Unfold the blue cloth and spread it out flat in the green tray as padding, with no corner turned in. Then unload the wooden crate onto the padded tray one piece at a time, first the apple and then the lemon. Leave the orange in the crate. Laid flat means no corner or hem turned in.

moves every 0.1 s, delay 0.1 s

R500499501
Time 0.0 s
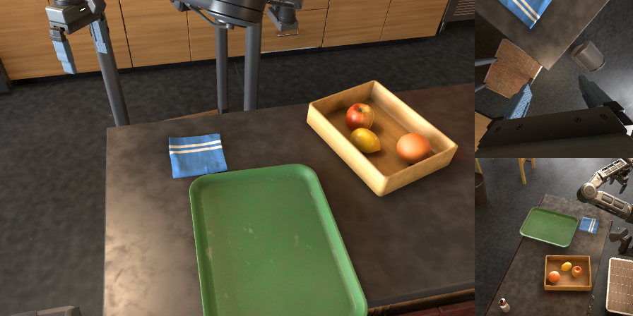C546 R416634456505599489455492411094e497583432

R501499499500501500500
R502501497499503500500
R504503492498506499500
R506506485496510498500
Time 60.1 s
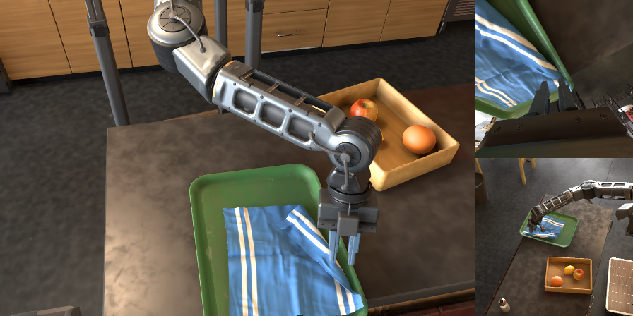C546 R543672357505596474598490481021e468602427

R492500513510513490500
R492500513510513490500
R492499512509513490500
R492500512510513490500
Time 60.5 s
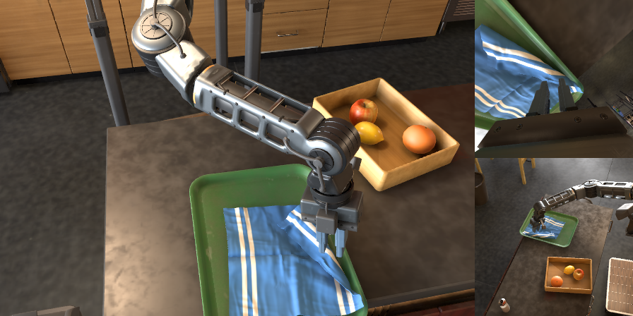C546 R541673362514598484591481463021e463605428

R492499512510513490500
R492499513510513490500
R492499512509513491500
R492499512509513490500e483512508
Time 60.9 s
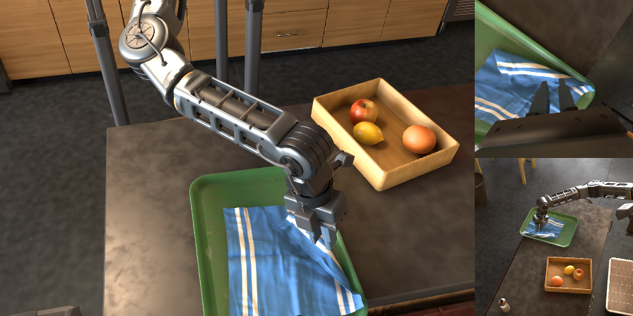C546 R537673367527596495577475441021e454613432

R493499512510513490500
R492498511510513490500
R493499512510513490500
R492499512510513490500
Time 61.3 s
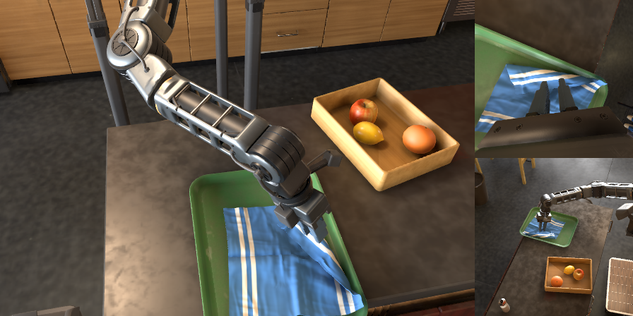C546 R534673372541591502560475424021e447619437

R493499511509512490500
R492498511509512490500
R492498511509513491500
R492498511510513491500
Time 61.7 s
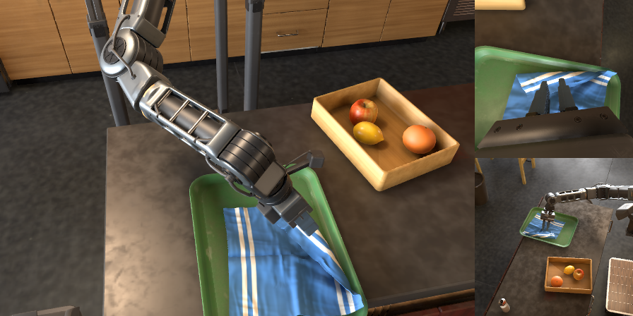C546 R531673376554584505541479411021e441627444

R493499511510513490500e488517517
R492498510510513490503
R492498510510513490500
R492498510509513490500
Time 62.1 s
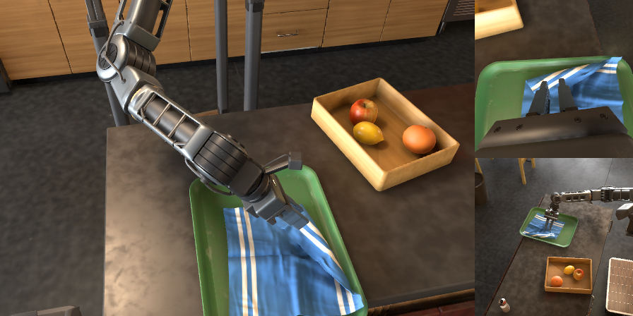C546 R528673380566575505521488403021e436634452

R493498509508512491500
R494498508507510492503
R496498506505506495500
R497499504503504497500
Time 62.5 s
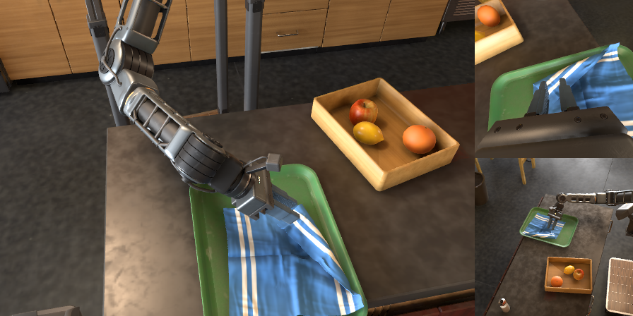C546 R525673383575566501504498400024e434641460

hold
hold
R500498501500500500500
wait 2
R500502501
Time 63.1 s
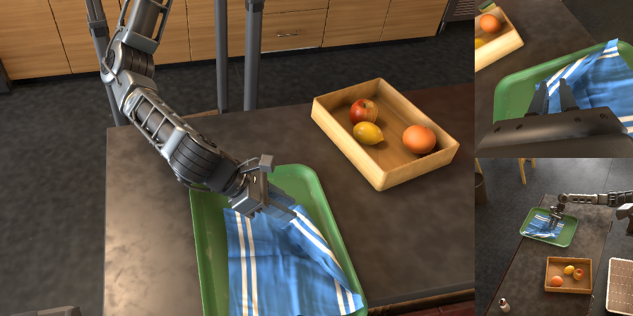C546 R525673384576565501501500400024e434642461

R501507502
R502514503
R503518503501500500500
R503515502
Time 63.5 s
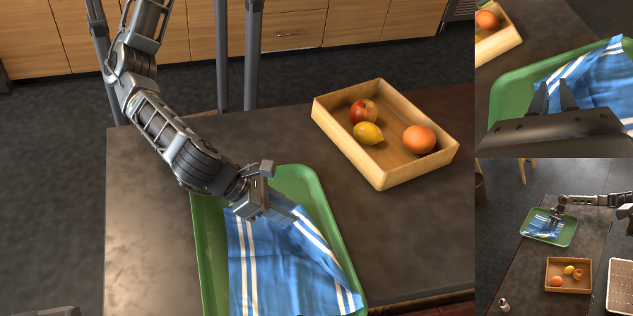C546 R525678384576565501501500400024e435643462

R502510501e502501501
R501504501e499499500
hold
hold
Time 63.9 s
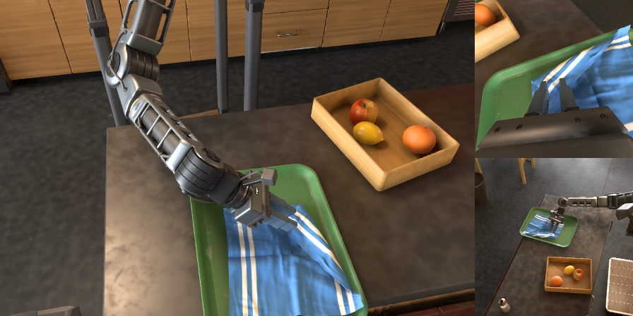C546 R526682385576564501501500400024e436644462

hold
R500499501
R500500501
R500501501
R500501501
R500501501
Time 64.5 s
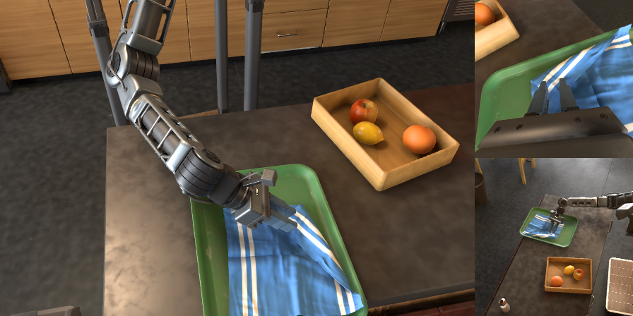C546 R526683385576564501501500400024e436644462

R500501501
R500501501
hold
R500500501
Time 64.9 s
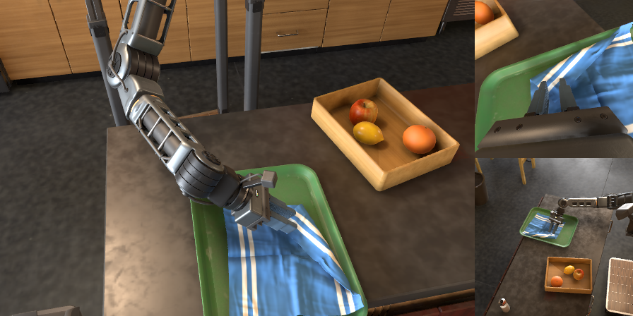C546 R526684385576564501501500400024e436644462

R500501501500501500497
R500501501
R500498501500500500500
R500498501500499500496
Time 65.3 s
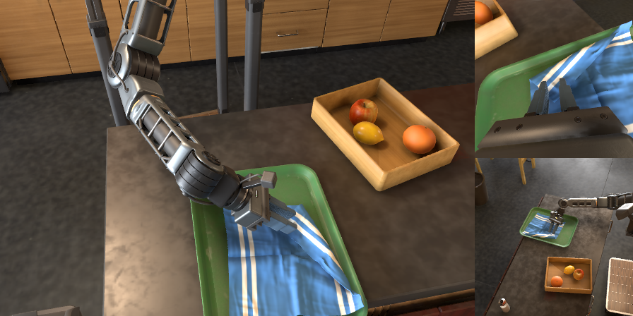C546 R526684385577564501501500400024e437645463

R500498501500500500509
hold
hold
hold
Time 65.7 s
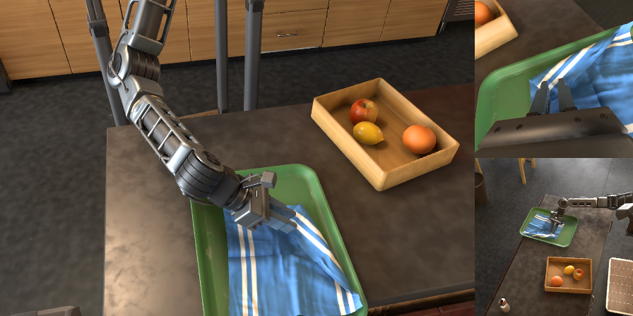C546 R526684385577564501501500400023e437645463

R500500501
R500501501500500500494
R500501501
hold
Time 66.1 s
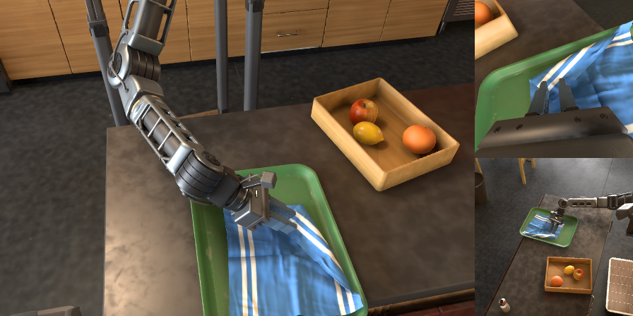C546 R526684385577564501501500400022e437645463

hold
hold
hold
R500501502500500500494
hold
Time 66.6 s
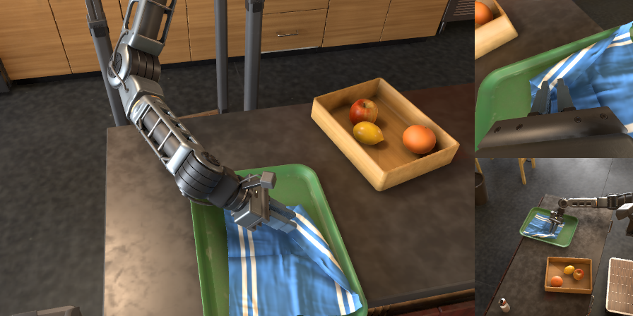C546 R526684384577564501501500400013e437645463

hold
hold
R500501502500500501497
R500501502500500501497
R500501501500499501497
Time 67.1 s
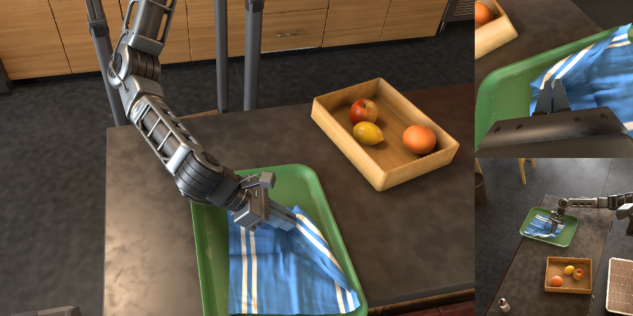C546 R526684385577564500500500400007e437645463

hold
hold
hold
hold
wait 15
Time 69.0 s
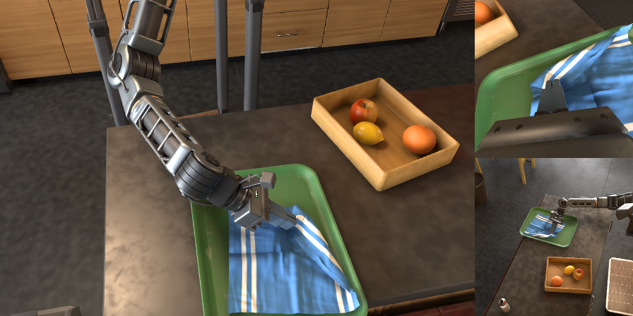C546 R526684385577564501501500400002e437645463

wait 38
R501499502500500502500
R503497502499500504500
R506492503497500508500
R508487504496500511500
R510483505495500514500
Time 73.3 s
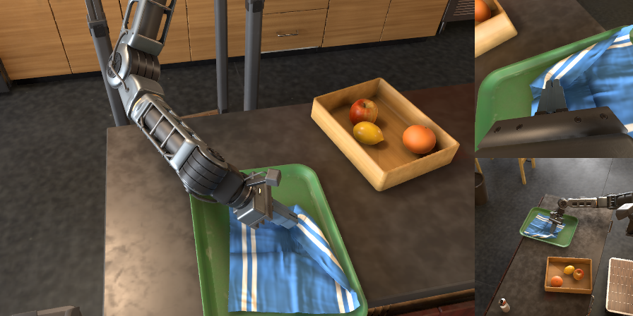C546 R528682385572570499501498400002e436643461

R511481505494500516500
R511483506494500517500
R511486506494500517500e504480478
R511489506494500517500
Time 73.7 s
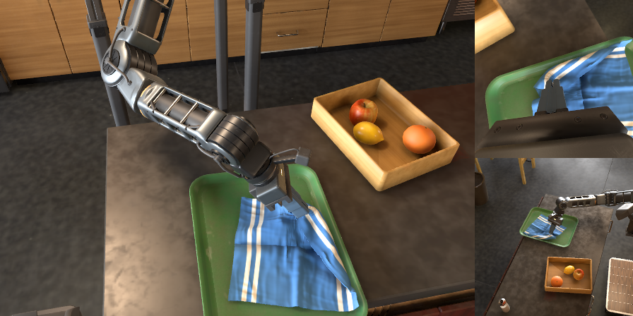C546 R531677387556582493502490400002e436638455

R511491505494500517500
R511494505494500517500
R511495505493500518500
R511497506493500518500
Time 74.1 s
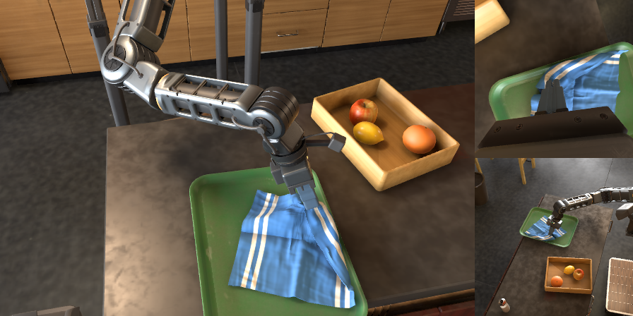C546 R536673388532593484506481402002e443629444

R511498506494499517500e524481480
R510501505494500517500e526482482
R509502505494500517500e529484484
R510505505494500518500
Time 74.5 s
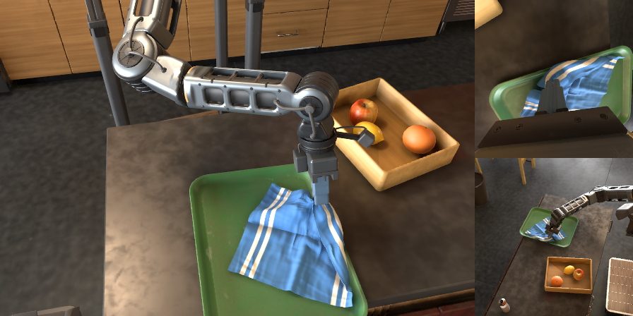C546 R540673390511596476511475404002e451623439

R509506504494500517500
R509508505493500517500
R508507505493500516500
R509506505494499515500
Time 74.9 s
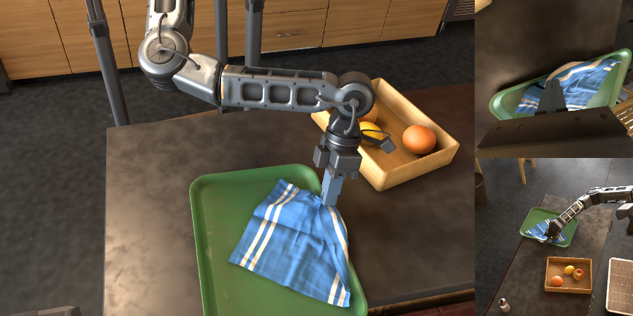C546 R544676391487594467517470406002e464619434

R507504503495500513500e529492497
R505503503497500509500
R502501502498500506500
hold
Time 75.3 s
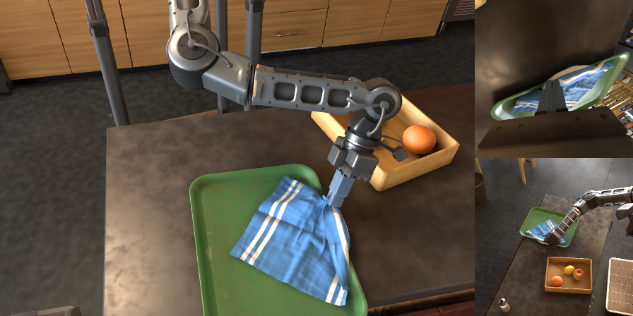C546 R547679393470587460524467409002e477616433

R500498501
hold
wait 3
R499498501500500500522
hold
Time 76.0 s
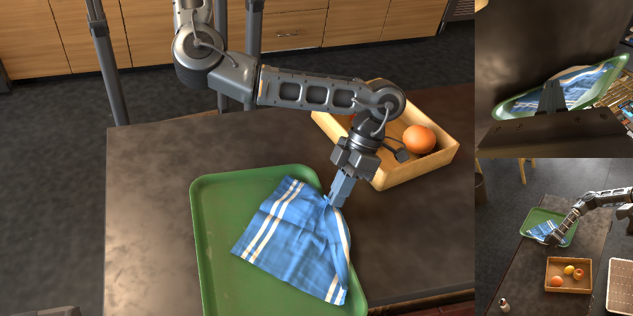C546 R548679393468586460525466409002e478616433

hold
hold
hold
hold
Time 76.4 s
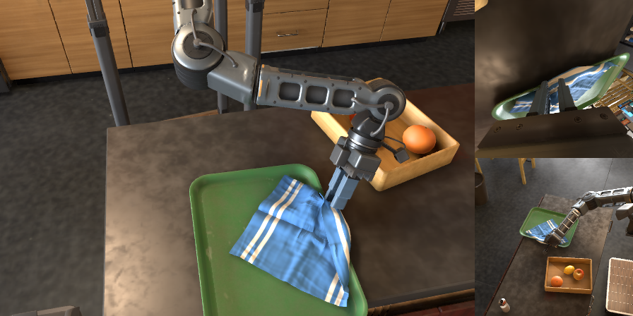C546 R548679393468586460525467409024e478616433

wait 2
R501494502
R502488504500500500507
R498480505500500499500
R494476506500501497511e488493495
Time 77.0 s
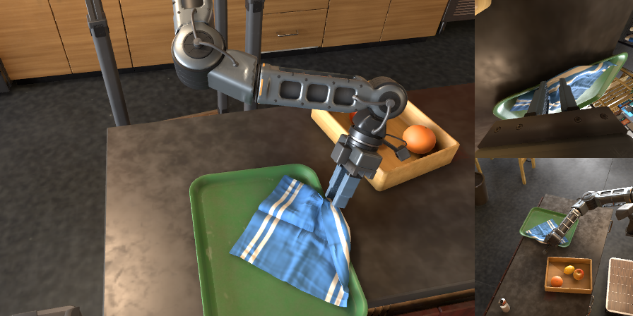C546 R548676394468586460525467409024e477615433

R493483504501503492500
R494493502502506487512
R492499500502507484500
R490500499501507483504
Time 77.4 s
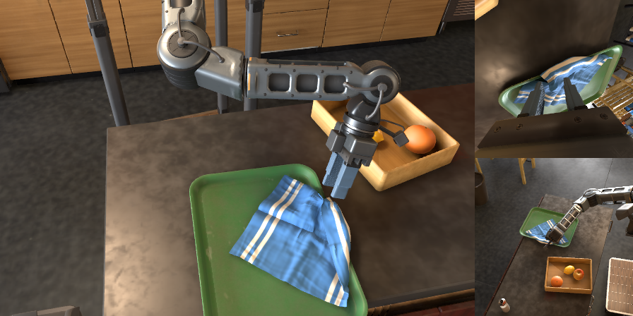C546 R546671395476589462517466408039e471616432

R488501498501507483500
R486501497502507483505
R485501497502506483500e470530524
R485501497502506483504e475536531
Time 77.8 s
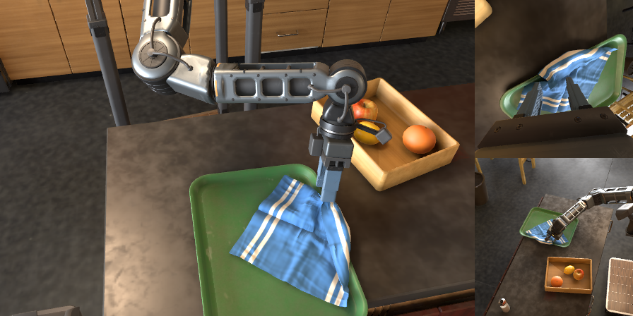C546 R541672394495594466499466406048e457624438

R485501497502507483500e480538535
R485500496501507483505e485535536
R486501497501506483500e490534538
R485500497501506483504e494532539
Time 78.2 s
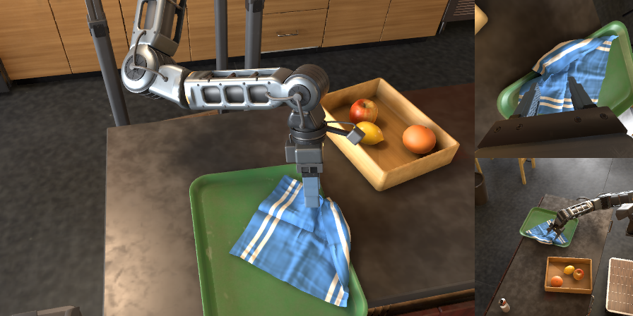C546 R535673392516594468482471406057e449639452

R485500497501507484500e499531539
R485500496502507484504e503528537
R485499496502507483500
R484499496501507483505
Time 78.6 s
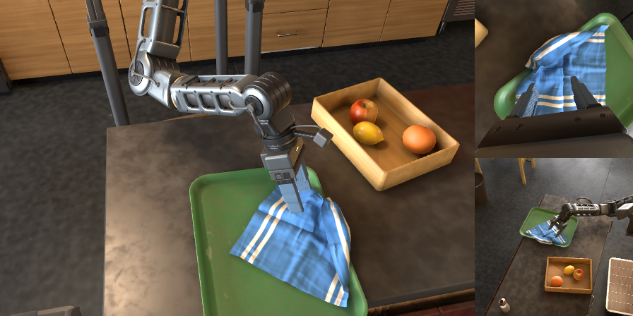C546 R529673390537587468466481408065e448654471

R484499497501507483500
R485499497501507484503
R487499497501506486500
R489498497501505488500
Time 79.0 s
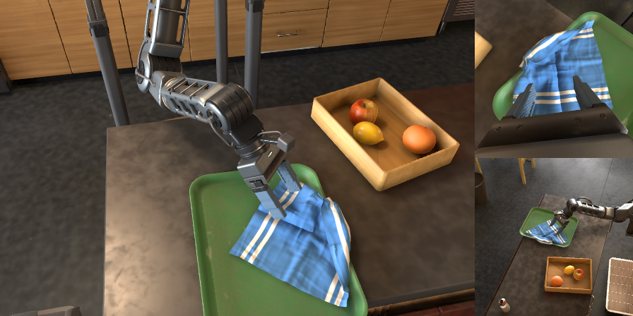C546 R523673389552578466454491411073e448659480

R492498498501503491500
R494498499501502494500
hold
hold
